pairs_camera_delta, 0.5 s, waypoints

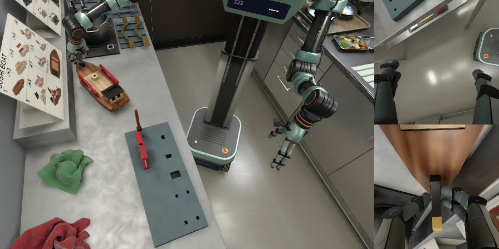R -565 -346 1179, -32 33 89, -70 55 -45, 18, tips 0 -19 145, 12 16 146, -12 15 146. L 321 92 832, -35 66 67, 15 -66 73, 126, tips 0 75 145, 12 -74 147, -12 -74 147. Base. Camera 926, 8 -56 -83

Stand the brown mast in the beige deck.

R: position x=+17 y=-6 z=-40 rotation rx=-1.2 ry=+2.1 rz=-1.6 grip=+23 thumb thumb_x=+0 thumb_y=-10 thumb_z=+1 index index_x=+0 index_y=+13 index_z=+0 middle middle_x=+0 middle_y=+14 middle_z=+0 | L: position x=+0 y=+0 z=+0 rotation rx=+0.0 ry=-0.1 rz=+0.0 | base forward=+0 left=+0 turn_left=+0.0
